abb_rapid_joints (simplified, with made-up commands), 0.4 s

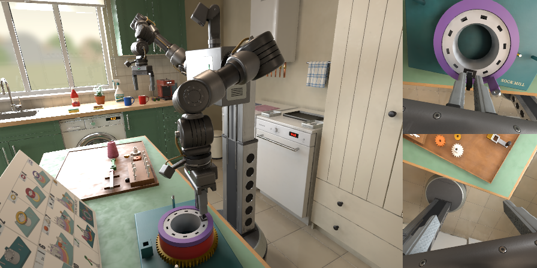R joints -38 146 61 137 -61 31 160, 372 -228 346, 0 0 -100, 50 -87 0, 110. L joints 105 59 -131 73 -67 15 -87, 495 599 115, -3 1 -100, -18 -98 -1, 15. Torso joints 846. Base. Camera 743 1053 482, -47 -83 -31, -86 50 -4
T_ROB_R: MoveAbsJ [-37.8,146.0,61.0,136.8,-61.0,30.8,159.6], v10, fine, tool0;
T_ROB_R: g_MoveTo 110.0;
T_ROB_L: MoveAbsJ [104.5,59.2,-130.9,72.7,-66.9,14.9,-86.8], v10, fine, tool0;
T_ROB_L: g_MoveTo 14.8;
Set_torso [845.7];
Set_base [0.0,0.0,0.0];

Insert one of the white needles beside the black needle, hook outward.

T_ROB_R: MoveAbsJ [-37.8,145.9,61.0,136.8,-61.0,30.8,159.7], v10, fine, tool0;
T_ROB_L: MoveAbsJ [106.6,59.5,-130.8,73.4,-68.9,15.0,-87.0], v30, fine, tool0;
T_ROB_L: g_MoveTo 22.7;
